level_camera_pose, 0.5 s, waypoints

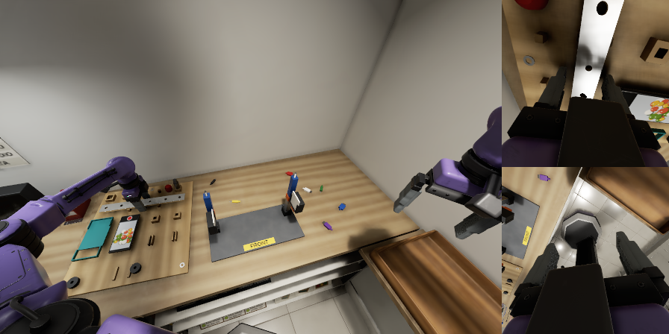R 363 326 197, 0 100 0, 84 0 -55, 94. L -465 653 465, 0 100 0, 18 0 -98, 58. Base. Camera 683, 0 69 73, 100 0 0
R591582299500600500584500445094 L384663366500600500518500402058 B500500500

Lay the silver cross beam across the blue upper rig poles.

L384663366499600500518500402000
